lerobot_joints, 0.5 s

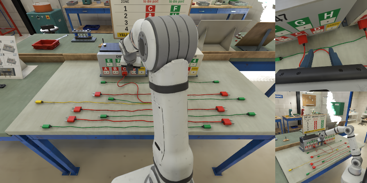R joints 1 19 100 -17 40 37, 652 -47 107, 38 -19 -91, -45 -89 0, 43. Torso joints 353. Base. Camera 3 125 550, 70 -22 -68, -30 -95 0
{"j1.pos": 0.6, "j2.pos": 18.5, "j3.pos": 99.6, "j4.pos": -16.5, "j5.pos": 40.2, "j6.pos": 36.9, "grip.pos": 39, "t1.pos": 352.6, "forward.pos": 0.0, "left.pos": 0.0, "turn_left.pos": 0.0}

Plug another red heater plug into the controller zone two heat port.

{"j1.pos": 11.5, "j2.pos": 14.4, "j3.pos": 106.4, "j4.pos": -22.0, "j5.pos": 39.9, "j6.pos": 49.2, "grip.pos": 39, "t1.pos": 352.6, "forward.pos": 0.0, "left.pos": 0.0, "turn_left.pos": 0.0}
